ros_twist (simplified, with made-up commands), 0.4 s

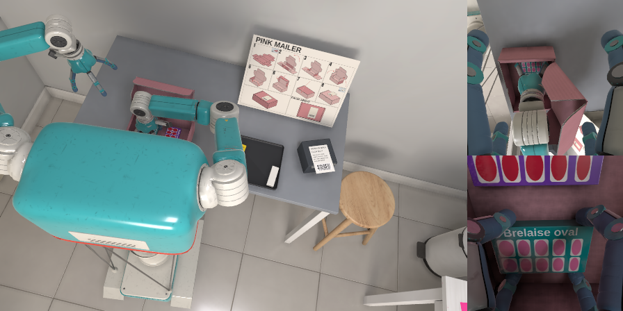R 356 40 16, 1 0 -100, -64 77 -1, 76, tips 0 -45 123, 47 0 123, 0 45 123, -46 0 123. L 393 197 285, 6 -19 -98, 78 63 -7, 126, tips 0 72 123, 73 0 123, 0 -73 123, -73 0 123. Base. Camera -271 -241 1256, 43 -5 -90, 11 -99 10

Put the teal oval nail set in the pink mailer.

right_twist: {linear: {x: 0.000, y: 0.000, z: 0.000}, angular: {x: 0.00, y: 0.00, z: 0.00}}
right_gripper: {position: 0.084}
right_thumb: {thumb_x: 0.000, thumb_y: -0.025, thumb_z: 0.001}
right_index: {index_x: 0.034, index_y: 0.005, index_z: 0.002}
right_middle: {middle_x: 0.000, middle_y: 0.033, middle_z: 0.002}
right_ring: {ring_x: -0.034, ring_y: 0.005, ring_z: 0.002}
left_twist: {linear: {x: 0.000, y: 0.000, z: 0.000}, angular: {x: 0.00, y: 0.00, z: 0.00}}
left_gripper: {position: 0.126}
left_thumb: {thumb_x: 0.000, thumb_y: 0.000, thumb_z: 0.000}
left_index: {index_x: 0.000, index_y: 0.000, index_z: 0.000}
left_middle: {middle_x: 0.000, middle_y: 0.000, middle_z: 0.000}
left_ring: {ring_x: 0.000, ring_y: 0.000, ring_z: 0.000}
cmd_vel: {linear: {x: 0.000, y: 0.000}, angular: {z: 0.000}}
